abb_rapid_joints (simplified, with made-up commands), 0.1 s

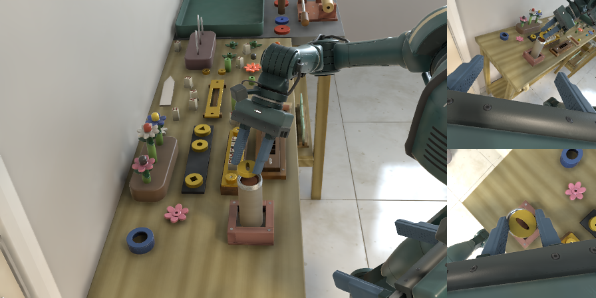R joints 63 34 -55 116 -111 82 13, 454 -34 181, 30 49 -82, 85 -52 0, 42. L joints -17 49 77 140 -58 89 -10, 265 314 335, 65 -64 -41, -70 -72 2, 110. Torso joints 379. Base. Camera 377 740 839, 12 -77 -62, -99 -11 -6
T_ROB_R: MoveAbsJ [63.0,34.0,-55.0,116.5,-111.0,81.9,12.9], v10, fine, tool0;
T_ROB_R: g_MoveTo 41.8;
T_ROB_L: MoveAbsJ [-17.1,48.6,77.1,139.8,-58.3,89.3,-9.9], v10, fine, tool0;
T_ROB_L: g_MoveTo 110.0;
Set_torso [379.5];
Set_base [0.0,0.0,0.0];

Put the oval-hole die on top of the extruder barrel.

T_ROB_R: MoveAbsJ [62.1,33.4,-56.0,117.1,-112.7,81.3,13.9], v100, fine, tool0;
T_ROB_R: g_MoveTo 39.4;
Set_base [-0.1,-0.1,0.0];
